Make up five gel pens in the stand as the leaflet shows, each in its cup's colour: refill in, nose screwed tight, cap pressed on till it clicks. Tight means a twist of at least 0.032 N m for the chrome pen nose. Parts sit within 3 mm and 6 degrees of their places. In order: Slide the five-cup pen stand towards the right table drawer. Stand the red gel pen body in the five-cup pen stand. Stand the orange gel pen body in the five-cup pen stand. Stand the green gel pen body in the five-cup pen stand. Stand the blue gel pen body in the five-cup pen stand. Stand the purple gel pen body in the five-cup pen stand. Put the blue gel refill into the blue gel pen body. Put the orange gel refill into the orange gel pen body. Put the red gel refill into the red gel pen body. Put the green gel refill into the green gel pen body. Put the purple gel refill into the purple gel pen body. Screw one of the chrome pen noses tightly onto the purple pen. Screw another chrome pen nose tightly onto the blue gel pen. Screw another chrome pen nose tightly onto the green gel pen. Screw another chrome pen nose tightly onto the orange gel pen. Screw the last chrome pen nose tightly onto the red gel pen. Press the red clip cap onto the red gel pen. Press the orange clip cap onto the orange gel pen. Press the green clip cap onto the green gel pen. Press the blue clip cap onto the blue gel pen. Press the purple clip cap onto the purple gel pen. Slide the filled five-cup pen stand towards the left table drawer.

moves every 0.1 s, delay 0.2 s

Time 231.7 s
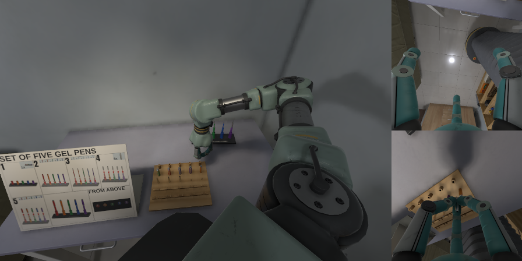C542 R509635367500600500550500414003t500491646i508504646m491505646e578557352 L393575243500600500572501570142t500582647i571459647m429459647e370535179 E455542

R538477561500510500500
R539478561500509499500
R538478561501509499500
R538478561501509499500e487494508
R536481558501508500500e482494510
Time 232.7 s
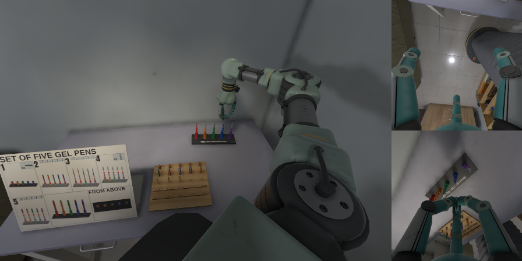C542 R539621415499600499528499404003t500491646i508504646m491505646e573555354 L393575243499600500572501570142t500582647i571459647m429459647e370535179 E455542

hold
hold
hold
hold
hold
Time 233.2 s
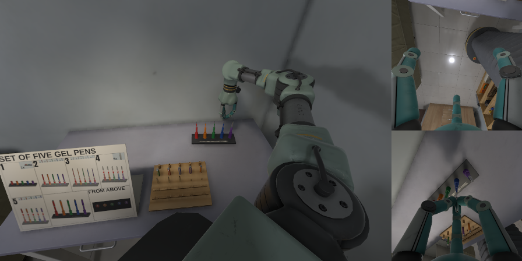C542 R540624417500600500527500404003t500491646i508504646m491505646e573555354 L393575243499600500572501570142t500582647i571459647m429459647e370535179 E455542

Rt500514492i484491490m517489488
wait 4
R499498498
hold
hold
hold
R500503497
R500508497
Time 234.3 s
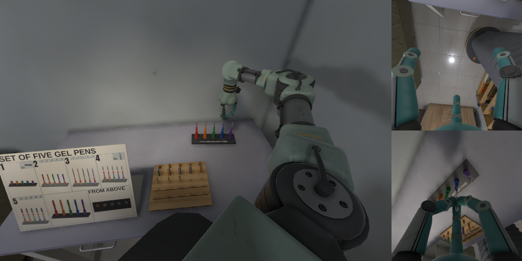C542 R540624417500600500527500404003t500491646i508504646m491505646e573555354 L393575243499600500572501570142t500582647i571459647m429459647e370535179 E455542

R500513497500496500500
R499515498500491500500
R499516499500482500500
R500516499500476500500
R501516499501472500500
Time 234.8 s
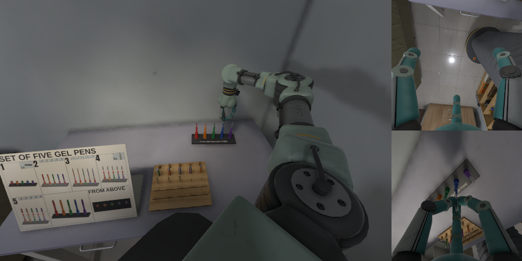C542 R540629416500600500533500406003t500491646i508504646m491505646e572557355 L393575243499600500572501570142t500582647i571459647m429459647e370535179 E455542

R500516499501473500500
R500515499501480500500
R499513499500489500500
R500508499
hold
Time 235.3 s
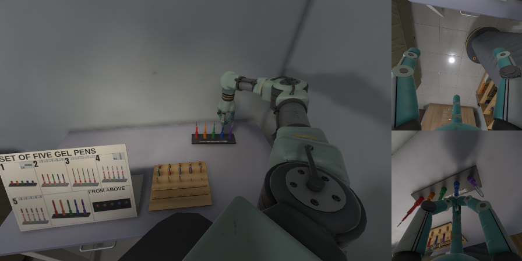C542 R540636416500600500563500423003t500491646i508504646m491505646e571561355 L393575243499600500572501570142t500582647i571459647m429459647e370535179 E455542

hold
hold
R500500499501524500500
R500500499500549500500
R501500499500568500500e495497503
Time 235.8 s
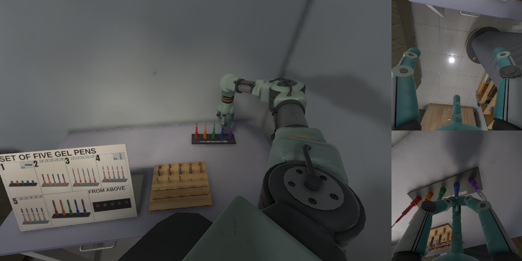C542 R540638417500600500561500421003t500491646i508504646m491505646e570561355 L393575243499600500572501570142t500582647i571459647m429459647e370535179 E455542

R501500499500574500500
R501500498500576500500
R500500498500577500500e495495503
R501500498500577500500
R501500498500577500500
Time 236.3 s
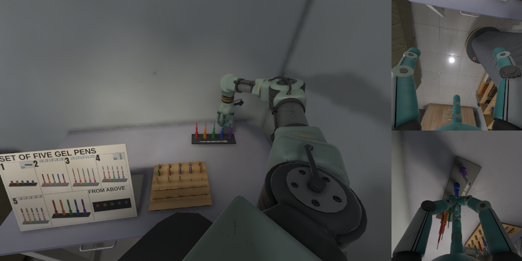C542 R540638417500600500464500407003t500491646i508504646m491505646e570560356 L393575243500600500572501570142t500582647i571459647m429459647e370535180 E455542

R501500498500577500500
R501501498500577500500
R500500498500577500500e494496504
R500500498500578500500
R500500498500578500500
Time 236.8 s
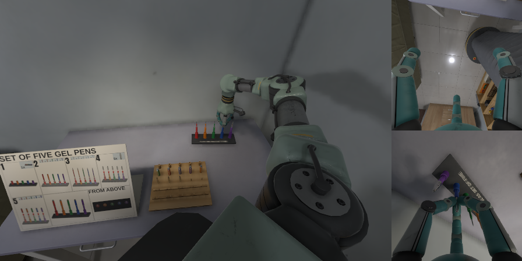C542 R540638417500600500401500489003t500491646i508504646m491505646e570558356 L393575243499600500572501570142t500582647i571459647m429459647e370535180 E455542

R501501498500577500500
R500500498500577500500e494494503
R500500498500577500500
R500500499500577500500
R500501499500577500500
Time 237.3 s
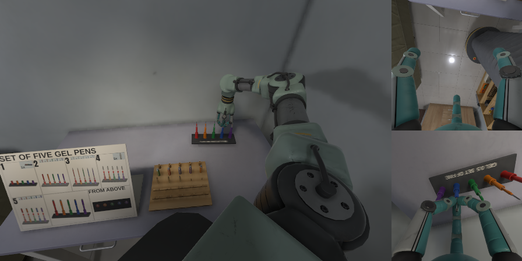C542 R540638416500600500446500584003t500491646i508504646m491505646e569556356 L393575243500600500572501570142t500582647i571459647m429459647e370535180 E455542

R500500499500576500500
R501500498500575500500
R501500499500574500500
R501501499500574500500
R501500499500575500500
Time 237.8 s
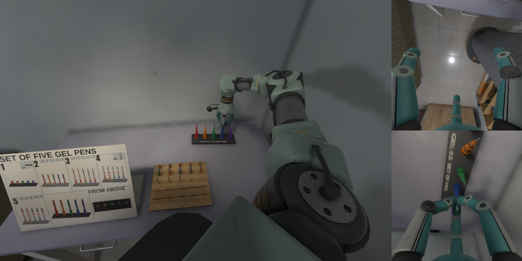C542 R540639417501600500549500587003t500491646i508504646m491505646e568554357 L393575243500600500572501570142t500582647i571459647m429459647e370535180 E455542

R500501498500576500500
R500501498500576500500
R501500498500575500500
R501498499501557500500
R501496499
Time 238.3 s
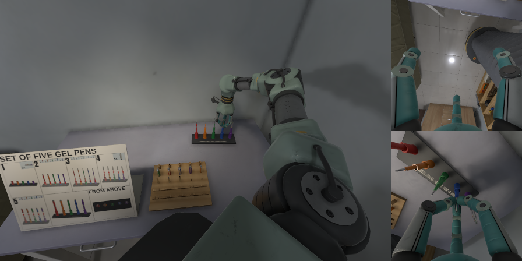C542 R540639417500600500600500499003t500491646i508504646m491505646e567553357 L393575243500600500572501570142t500582647i571459647m429459647e370535180 E455542

R500496498500495500500i484492490m516489489e502505500
R500496498500462500500
R500497498500439500500
R500497498500428500500
R500497498500424500500
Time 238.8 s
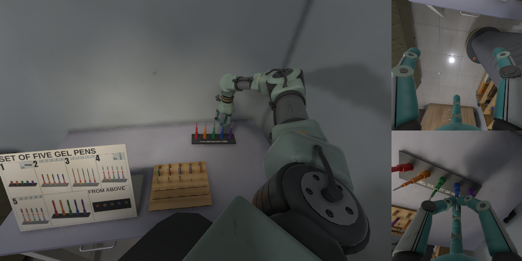C542 R540638417500600500600500507003t500491646i508504646m491505646e568554356 L393575243499600500572501570142t500582647i571459647m429459647e370535179 E455542

R500498498500423500500
R500498498500423500500e498505502
R500498498500423500500
R500498498500423500500
R501498498500422500500
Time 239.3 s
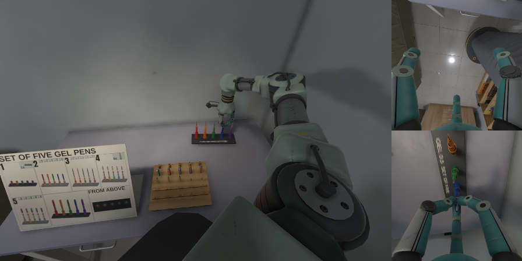C542 R540637416500600500539500592003t500491646i508504646m491505646e569556356 L393575243499600500572501570142t500582647i571459647m429459647e370535179 E455542

R501498498500422500500
R501498498500423500500e497502502
R501498498500423500500
R500498499500423500500
R500498499500422499500
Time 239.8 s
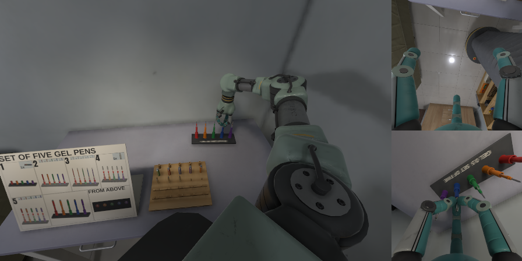C542 R540638416500600500434500575003t500491646i508504646m491505646e570558355 L393575243499600500572501570142t500582647i571459647m429459647e370535179 E455542

R500498499500422500500
R500498499500422500500
R501498499500423500500
R501498499500423500500
R500498499500423500500e497501500
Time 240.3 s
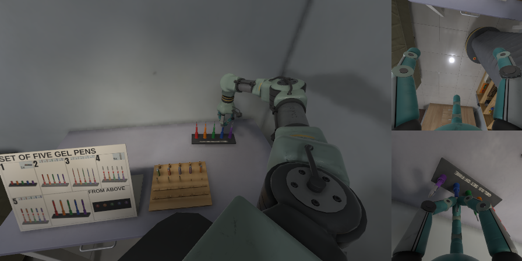C542 R540638416500600500404500473003t500491646i508504646m491505646e571561355 L393575243499600500572501570142t500582647i571459647m429459647e370535179 E455542

R500498499500423500500
R499498499501422500500
R500498498501422500500
R500498498500422500500
R500498498500423500500
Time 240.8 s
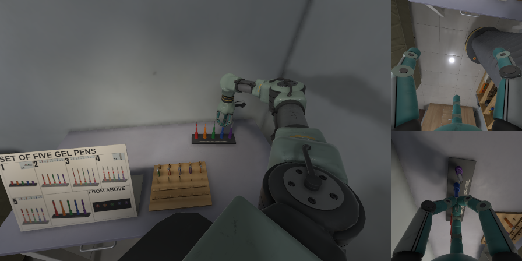C542 R540638417500600500483500402003t500491646i508504646m491505646e571562355 L393575243499600500572501570142t500582647i571459647m429459647e370535179 E455542

R499498499500424500500
R499498499500440500500
R500498499500464500500
hold
hold
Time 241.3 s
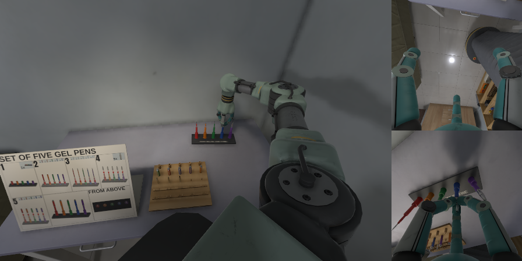C542 R540638417500600500570500428003t500491646i508504646m491504646e571564355 L393575243499600500572501570142t500582647i571459647m429459647e370535179 E455542

hold
hold
R500501498
R500503498500504500500
R500503498500525500500e496498501
R500501498500549500500
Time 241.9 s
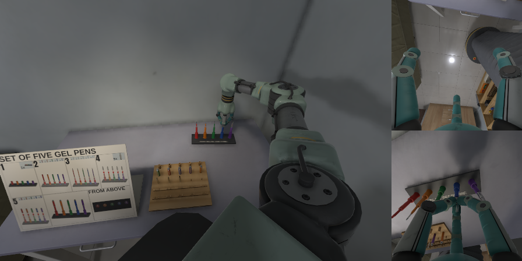C542 R540638417500600500572500431003t500491646i508504646m491504646e571564355 L393575243499600500572501570142t500582647i571459647m429459647e370535179 E455542

R500500499500567500500
R500501499500575500500
R501501499500577500500
R501501498500578500500e498496501
R501500498500578499500
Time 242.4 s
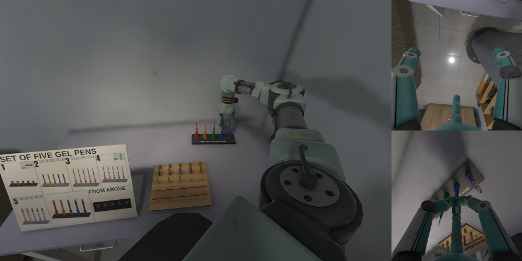C542 R540639417500600500505500400003t500491646i508504646m491504646e570563355 L393575243499600500572501570142t500582647i571459647m429459647e370535180 E455542

R500500498500578499500
R500501498500578500500
R500501498500578500500
R501500498500579500500e497495501
R501501498500579500500
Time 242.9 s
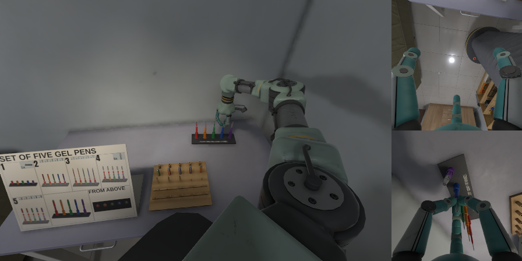C542 R540639417500600500412500452003t500491646i508504646m491504646e571561355 L393575243500600500572501570142t500582647i571459647m429459647e370535180 E455542

R500501499500578500500
R500501499500578500500t500514492m517491490
R500500499500578500500
R500501498500578500500e494496504
R500501498500578500500
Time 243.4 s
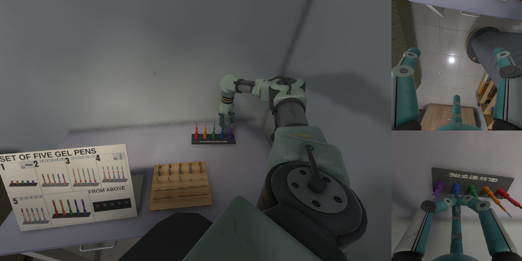C542 R540639417500600500419500558003t500491646i508504646m491505646e570559356 L393575243500600500572501570142t500582647i571459647m429459647e370535180 E455542

R500501498500578500500
R500501499500579500500
R501501499500579500500m516489489e493495504
R501501499500578500500
R501501499500578500500
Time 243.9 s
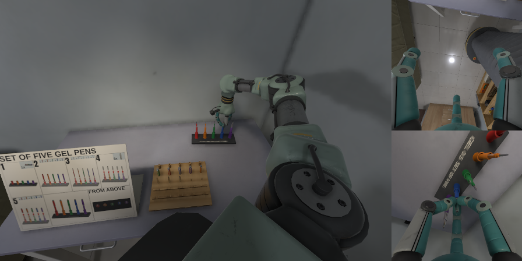C542 R540639417500600500517500599003t500491646i508504646m491505646e569557356 L393575243500600500572501570142t500582647i571459647m429459647e370535180 E455542

R500501499500578500500
R500501499500578500500
R500501499500578500500e493495503
R501500498500574500500
R501498498500554500500
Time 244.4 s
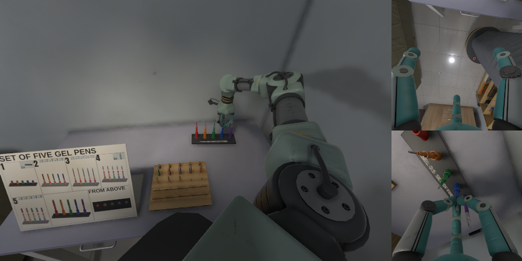C542 R540639417500600500596500528003t500491646i508504646m491505646e568555357 L393575243500600500572501570142t500582647i571459647m429459647e370535180 E455542

R501496498500526500500
R500496498500487500500
R500496498500455500500
R500497498500434500500
R500497498500425500500e500503500
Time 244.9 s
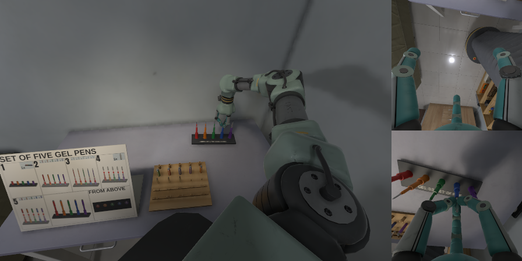C542 R540639416500600500599500484003t500491646i508504646m491505646e568555356 L393575243500600500572501570142t500582647i571459647m429459647e370535179 E455542

R500498498500423500500
R500498498500423500500
R500498498500423500500
R500498498500423500500
R500498498500422500500
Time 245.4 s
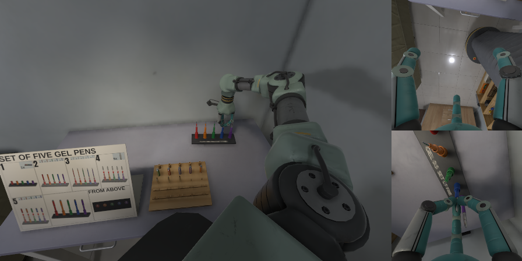C542 R540638416500600500562500579003t500491646i508504646m491505646e569556356 L393575243499600500572501570142t500582647i571459647m429459647e370535179 E455542

R501498498500422500500i485492491m517490489e498505502
R501498498500422500500
R501498499499423500500
R500498499500423500500
R501498499500423500500
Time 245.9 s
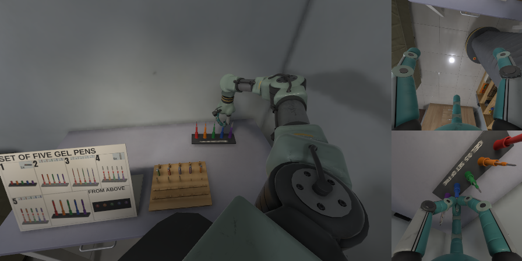C542 R540638416500600500456500590003t500491646i508505646m491505646e570558355 L393575243499600500572501570142t500582647i571459647m429459647e370535179 E455542

R501498499500423500500e497503501
R501498499500422500500
R500498499500422500500
R500498499500422500500
R500498498500423500500
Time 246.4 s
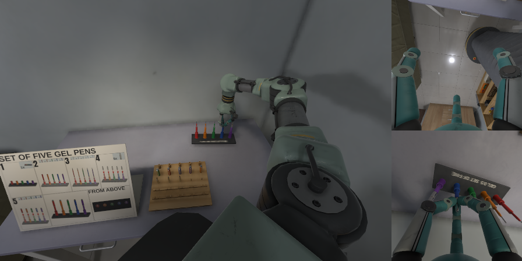C542 R540638416500600500400500499003t500491646i508505646m491505646e570560355 L393575243499600500572501570142t500582647i571459647m429459647e370535179 E455542

R500498499500423500500e497504501
R500498499501423500500
R500498499501422500500
R499498499500422500500
R499498499500422500500e496503501
